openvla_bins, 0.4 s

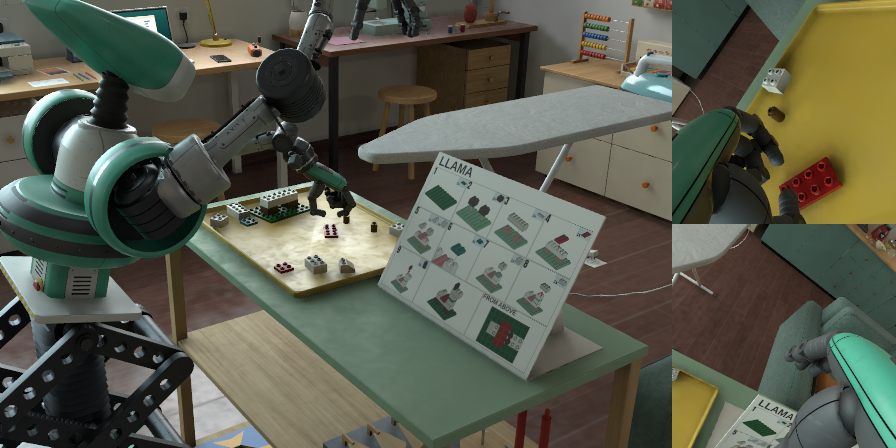R 87 -369 1592, -1 92 39, 89 -17 43, 96, tips 15 -12 123, 21 106 124, 4 106 125, -13 107 122, -28 104 102. L -11 -14 1946, -1 92 39, -100 2 -7, 13, tips 17 -27 106, 18 -67 108, 6 -44 74, -10 -41 66, -22 -39 59. Base. Camera 1536, 0 -92 -38

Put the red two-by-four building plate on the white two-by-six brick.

128 128 128 128 128 128 255 128 128 128 128 128 128 128 128 128 128 128 128 128 128 128 127 151 137 128 128 128 35 128 128 128 128 128 128 128 128 128 128 128 128 128 128 128 128 128 128
